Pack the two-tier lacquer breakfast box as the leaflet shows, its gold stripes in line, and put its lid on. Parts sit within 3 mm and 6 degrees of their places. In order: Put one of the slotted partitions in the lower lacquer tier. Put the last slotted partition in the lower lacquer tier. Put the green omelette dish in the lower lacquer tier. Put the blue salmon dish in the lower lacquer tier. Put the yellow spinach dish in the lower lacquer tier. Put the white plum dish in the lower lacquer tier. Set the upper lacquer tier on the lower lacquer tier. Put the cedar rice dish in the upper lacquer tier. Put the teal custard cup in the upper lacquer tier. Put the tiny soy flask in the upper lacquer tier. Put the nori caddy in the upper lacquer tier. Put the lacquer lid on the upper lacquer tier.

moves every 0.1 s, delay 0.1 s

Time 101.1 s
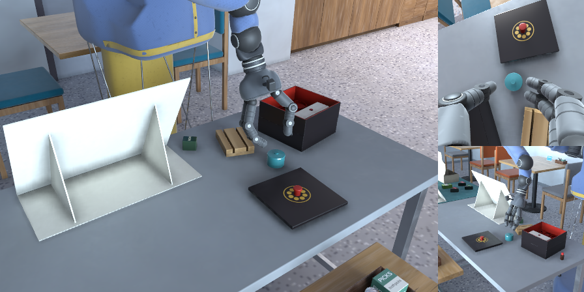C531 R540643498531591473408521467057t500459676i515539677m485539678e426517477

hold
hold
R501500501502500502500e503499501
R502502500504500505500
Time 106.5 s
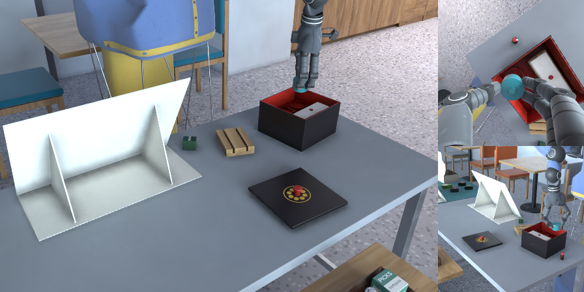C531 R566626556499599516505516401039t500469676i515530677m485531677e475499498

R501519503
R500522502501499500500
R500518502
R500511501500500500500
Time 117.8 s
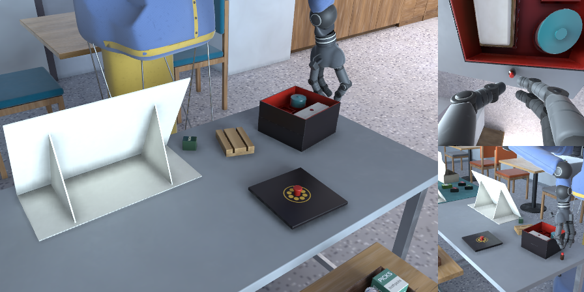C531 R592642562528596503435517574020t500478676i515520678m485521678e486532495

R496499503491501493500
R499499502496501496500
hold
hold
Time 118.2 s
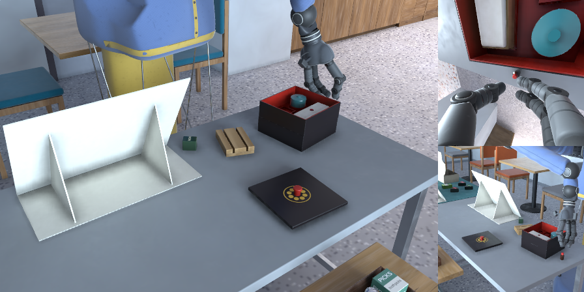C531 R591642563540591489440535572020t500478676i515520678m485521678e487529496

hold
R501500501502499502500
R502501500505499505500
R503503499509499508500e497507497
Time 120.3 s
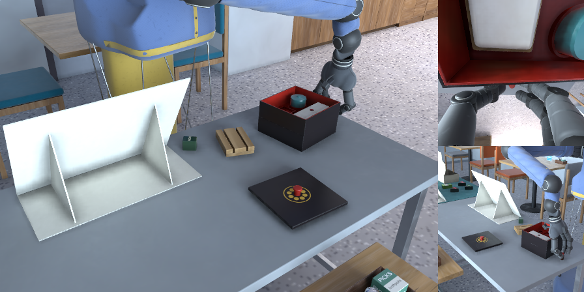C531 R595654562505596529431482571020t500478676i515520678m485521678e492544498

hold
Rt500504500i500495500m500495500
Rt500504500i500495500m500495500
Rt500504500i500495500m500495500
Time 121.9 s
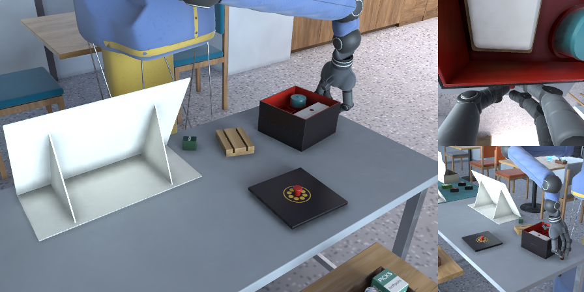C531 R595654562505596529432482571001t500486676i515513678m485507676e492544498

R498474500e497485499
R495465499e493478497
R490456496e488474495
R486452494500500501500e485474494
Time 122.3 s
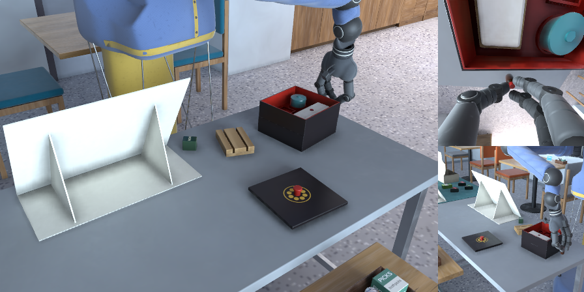C531 R594644561505596529431482571001t500486676i515513678m485506676e489537497

R485450494e485474495
R485450493501500501500e483473495
R483456493501500502500e482470496
R480464492e481465498
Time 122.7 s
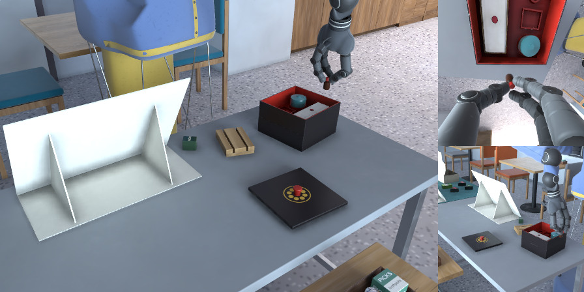C531 R587623558505596529432482571001t500486676i515513678m485506676e481525494

R478473490e478471496
R474484488e476486492
R470495486501499502500
R468505485
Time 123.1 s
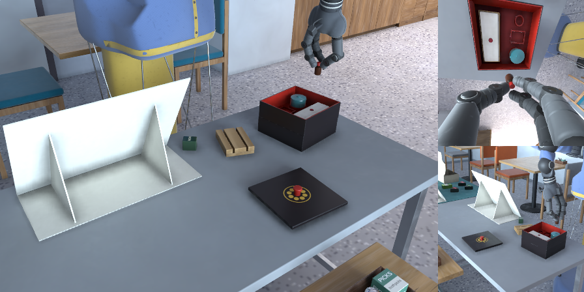C531 R577611553504596529432481571001t500486676i515513678m485506676e470513491

R465515484500500502500
R462522483500500502500
R462525483501500502500e469514485
R465524485
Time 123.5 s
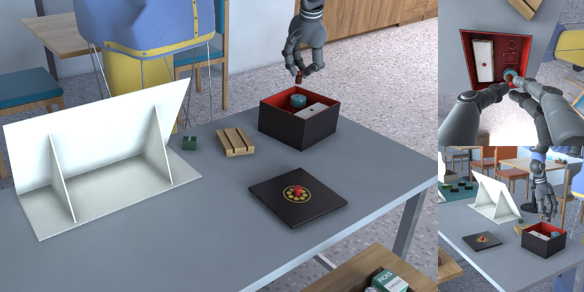C531 R561617545502595530432479571001t500486676i515513678m485506676e457517484

R475517490500500501500
R485510494
R493503498
R498500501
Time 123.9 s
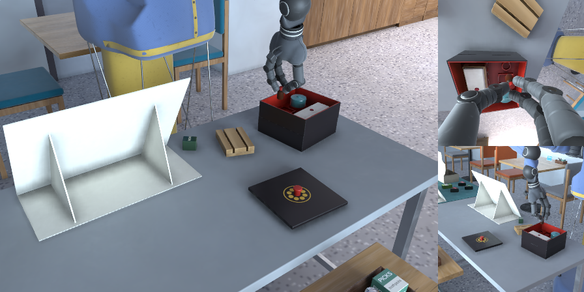C531 R549626539501595531433478570001t500486676i515513678m485506676e446521480

hold
hold
R500505501499500502500
R500512502498499503500
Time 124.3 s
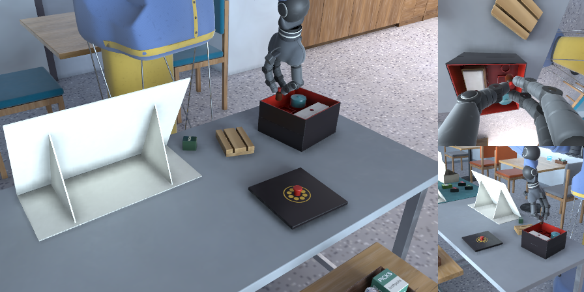C531 R549626539501595531433478570001t500486676i515513678m485506676e446521480

R501518502498499502500
R500521501498500502500
R499518501
R500511502499500500500
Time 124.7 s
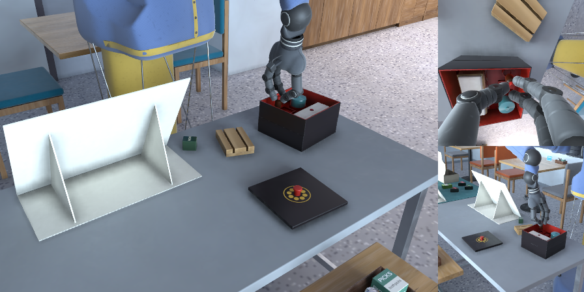C531 R549634539497596528433477570001t500486676i515513678m485506676e451524480

R500505502
hold
hold
hold
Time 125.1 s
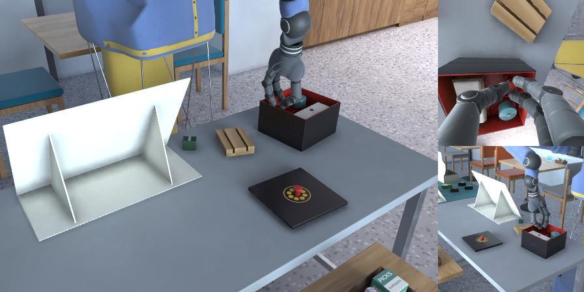C531 R549637539497596528433477571001t500486676i515513678m485506676e452526480

R500499501499500498500
R500499501498501496500e492499498
R499500502
R500501501499500498500
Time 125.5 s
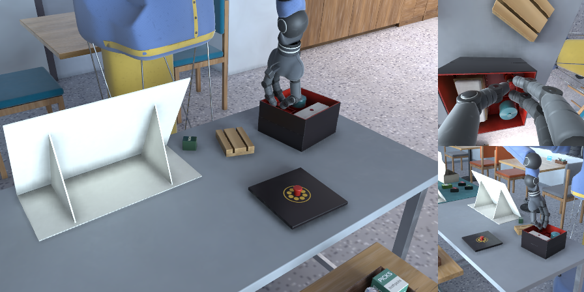C531 R549637539500597526433481571001t500486676i515513678m485506676e450526480

R500503501
R500504501500500500500i500493498
R500504501
R500503501t500502500i500494498m500501501
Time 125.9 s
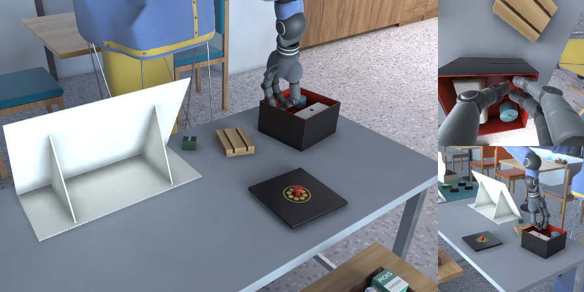C531 R549639539501597526432481571000t500487676i515512679m485506676e450527480

R500501502t500501500i500495498m500502501
hold
hold
R500500501t500502499
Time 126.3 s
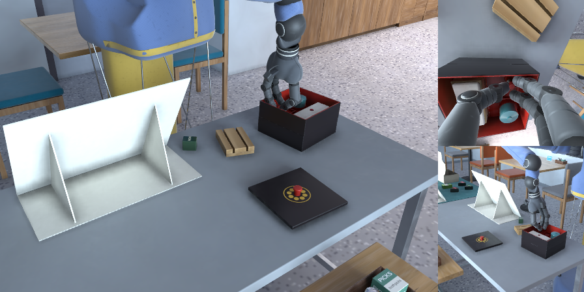C531 R549640539501597526433481571002t500486676i515512679m485508677e450527479

Ri500496498m500500499
Rt500501500i500499500m500499500
Rt500499500i500501500m500501500
Rt500497500i500502500m500503500
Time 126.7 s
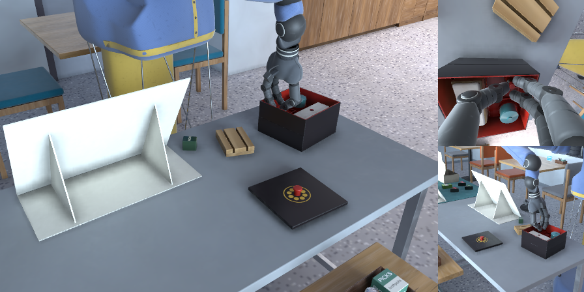C531 R549640539501597526432481571002t500486676i515513679m485508677e450527479

Rt500496500i500503500m500504500
Rt500495500i500504500m500505500
hold
Rt500499500
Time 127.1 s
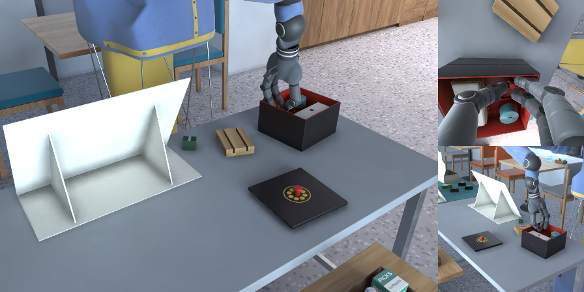C531 R549640539501597526432481571010t500482676i515517679m485512677e450528479

R500497501m500504501
R500490501
R499481501t500496501i500504500m500507501
R492473500496503499500i500504499m500506500
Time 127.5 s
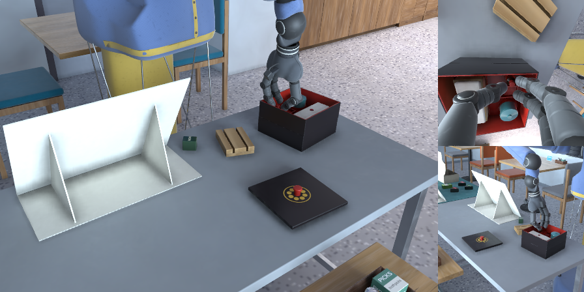C531 R549637539501597526432482571013t500481676i515518679m485516678e449527479

R483471498492507497500t500496500m500505500
R468479494487512494500e462482495
R454490490482517491500
R449496489482519489500
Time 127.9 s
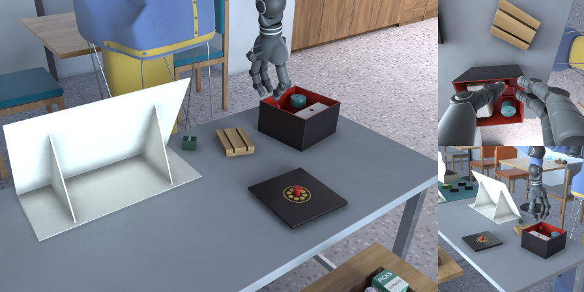C531 R538628536511599510443498582022t500477676i515522678m485521678e438519478

R449499488484519490500
R450503488488519492500e462489499
R450506488492519495500e466484502
R450510488497519498500e463497500
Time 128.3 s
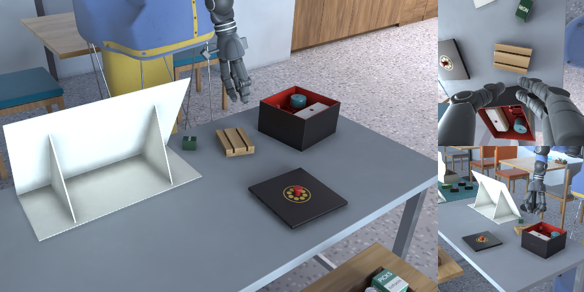C531 R516629529525595483471524593022t500477676i515522678m485521678e419515477

R451514487501518501500e458510497
R453516486503517502500e457515498
R456516487504516503500
R467512491503512503500
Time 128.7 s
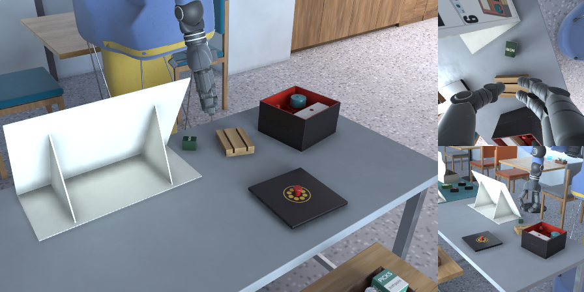C531 R494635522520596479497522598022t500477676i515522678m485521678e401517476

R480507495501508503500
R492502499
R499500501500501501500
hold
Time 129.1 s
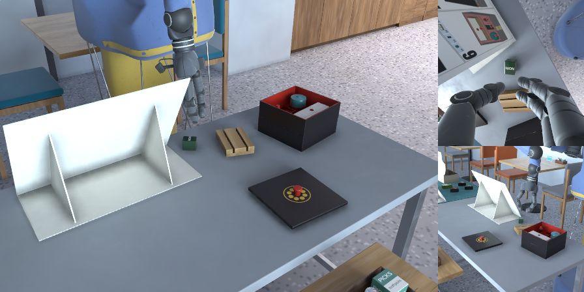C531 R486638520515597480507520598022t500477676i515522678m485521678e393521476

hold
R499501500503501502500
R498505497506502505500
R496511494511502508500
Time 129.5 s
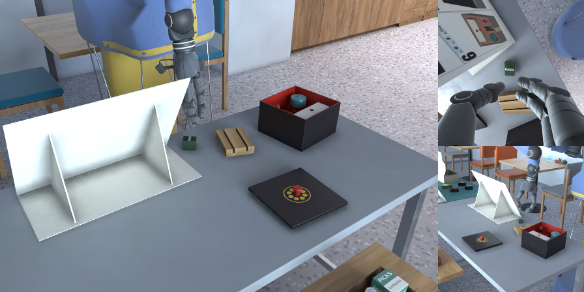C531 R486640519513598483508516598022t500477676i515522678m485521678e392521476

R495516492514503509500e491511500
R494517493511503507500
R493515496506502505500
R494510499
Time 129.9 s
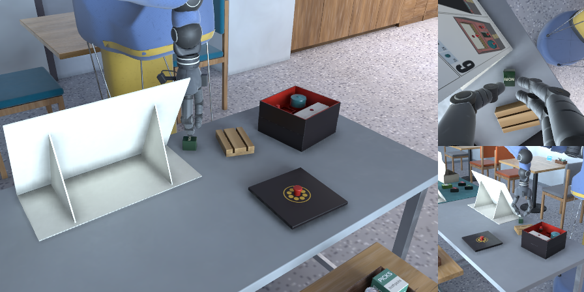C531 R483647516501600499511501599022t500477676i515522678m485521678e390525476

R497506501
hold
R500500501
R500499501
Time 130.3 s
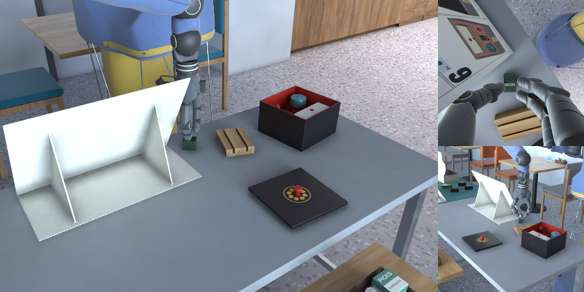C531 R482650516500600500511500599022t500477676i515522678m485521678e390527475

hold
hold
R499500501500498500500
R499502500500497500500
R499501500500498500500
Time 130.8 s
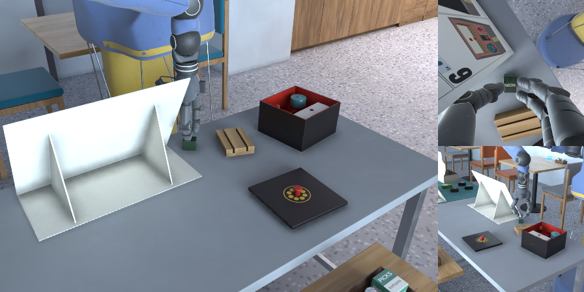C531 R481650516500600500509500600022t500477676i515522678m485521678e389527475

hold
hold
Rt500504500i500496500m500496500
Rm500495500
Rt500504500i500496500
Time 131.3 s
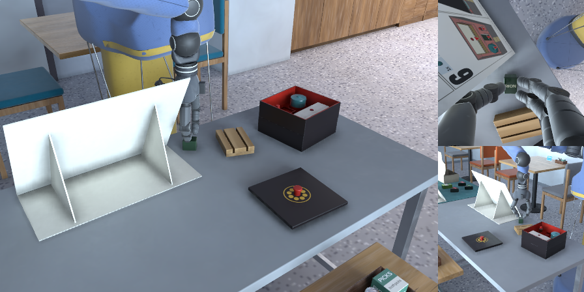C531 R481651515500600500508500600019t500479676i515520678m485520678e389528475

Rt500504500i500496500m500495500
Rt500504500i500496500m500495500
Rt500504500i500496500m500495500
Rt500504500i500495500m500495500
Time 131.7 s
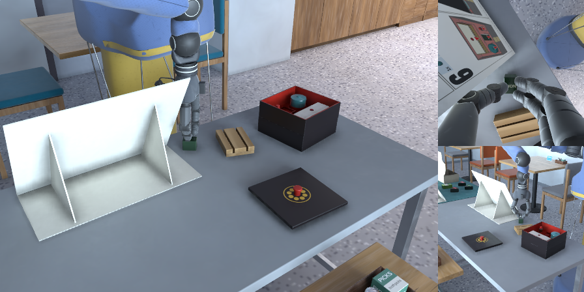C531 R481651515500600500508500600009t500484676i515516678m485514678e389528475

Rt500504500i500496500m500495500
Rt500504500i500495500m500495500
Rt500504500i500495500m500496500
Rt500504500i500495500
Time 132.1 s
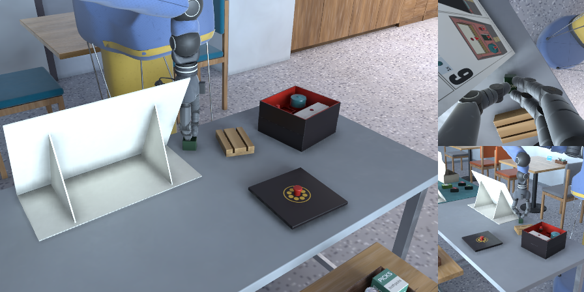C531 R481651515500600500508500600000t500488676i515511678m485509678e389528475

Rt500502499i500499499m500498499
Rt500505498i500496498m500495498
Rt500508496i500494497m500492497
Rt500508497i500494498
hold
Rt500501499i500501500m500500499
Rt500491501i500509501m500510501
Rt500485501i500515501m500515500
